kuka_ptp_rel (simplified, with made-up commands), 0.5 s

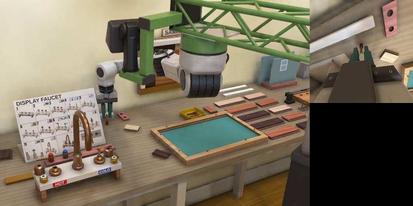R joints 38 81 -109 40 -81 71 -147, 952 -153 845, 0 0 -100, -50 -87 0, 19. Torso joints 440. Base. Camera -320 948 1670, 60 -68 -41, -74 -67 3

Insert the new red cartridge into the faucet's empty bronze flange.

GRIP(0.1)
